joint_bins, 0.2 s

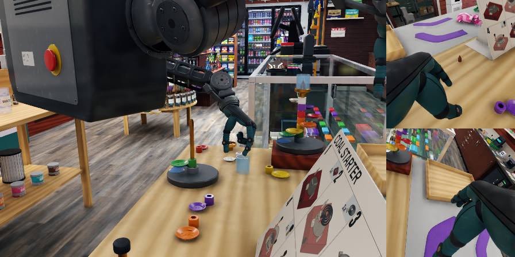R joints 18 138 -27 136 100 -25 35, 404 -399 340, 0 0 -100, 100 0 0, 96, tips 15 -12 123, 21 106 124, 4 106 125, -13 107 122. L joints 76 31 -100 88 123 -50 -32, 441 -8 124, -45 -9 -89, -20 98 0, 27, tips 15 -18 125, 15 -76 126, 6 -44 74, -10 -41 66. Torso joints 422. Base. Camera -326 -595 437, 69 68 -25, 70 -71 -2

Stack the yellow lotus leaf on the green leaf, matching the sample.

128 128 128 128 128 128 128 255 128 128 128 128 128 128 128 128 128 128 128 128 141 134 111 149 105 170 186 72 128 128 128 128 128 128 128 128 128 128 128 128 128 128 128 128
